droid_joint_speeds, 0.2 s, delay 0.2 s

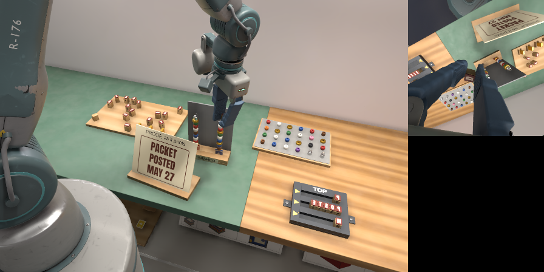R joints 50 20 117 9 43 2, 351 -336 242, 8 6 -99, 85 52 10, 19. Torso joints 294. Base. Camera -249 -298 686, 76 0 -65, 2 -100 2

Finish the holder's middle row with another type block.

[0.44, 0.43, -0.34, 0.09, -0.14, 0.39, 0.83, 0.000, 0.000, 0.000, 0.00]
